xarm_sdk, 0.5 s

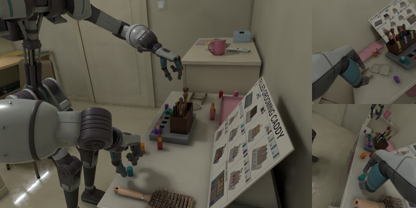R 574 -312 38, 0 0 -100, 24 97 0, 21, tips 21 29 153, 22 87 154, 9 54 93. L 593 268 153, 22 -4 -97, -96 17 -23, 18, tips 21 -31 153, 23 -84 154, 9 -54 93. Base. Camera 864 -794 528, -31 84 -44, 95 31 -7
right.set_servo_cartesian([574.1, -311.8, 38.0, 179.8, -0.3, 166.3])
right.set_gripper_position(148)
right.move_thumb(21.0, 29.5, 152.8)
right.move_index(22.3, 86.7, 154.5)
right.move_middle(8.8, 54.4, 92.9)
left.set_servo_cartesian([592.5, 267.9, 153.3, -166.8, -0.2, -100.3])
left.set_gripper_position(128)
left.move_thumb(21.2, -30.9, 152.9)
left.move_index(22.6, -84.4, 154.3)
left.move_middle(8.9, -54.0, 92.7)
base.move(0.0, 0.0, 0.0)

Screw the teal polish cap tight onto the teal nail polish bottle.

right.set_servo_cartesian([574.1, -311.8, 31.0, 179.9, -0.2, 166.3])
right.set_gripper_position(115)
right.move_thumb(21.0, 33.4, 152.8)
right.move_index(22.3, 82.7, 154.5)
right.move_middle(8.8, 54.4, 93.0)
left.set_servo_cartesian([592.5, 268.0, 153.4, -166.8, -0.2, -100.3])
left.move_thumb(21.4, -30.1, 152.9)
left.move_index(22.1, -84.2, 154.3)
left.move_middle(8.9, -54.1, 92.2)
base.move(0.1, 0.2, 0.0)
